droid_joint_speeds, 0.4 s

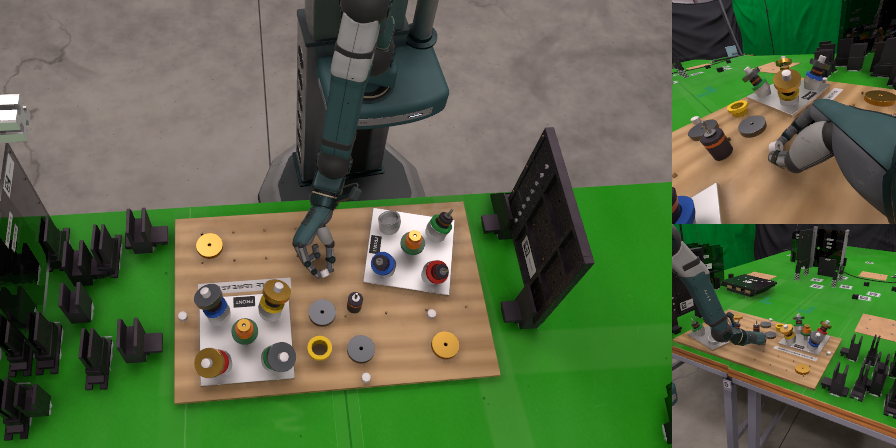R joints 28 21 139 -38 62, 526 -211 29, 72 21 -66, 29 -96 1, 5, tips 16 32 124, 15 61 126, 7 44 67. Torso joints 486. Base. Camera 1157 -405 1448, -46 15 -88, 22 97 6

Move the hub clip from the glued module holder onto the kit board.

[0.01, 0.01, 0.02, -0.03, 0.00, 1.00, -0.003, -0.002, 0.000, 0.000, 0.000, 0.000, 0.000, 0.000, 0.003, 0.000, 0.000, 0.000, 0.000]
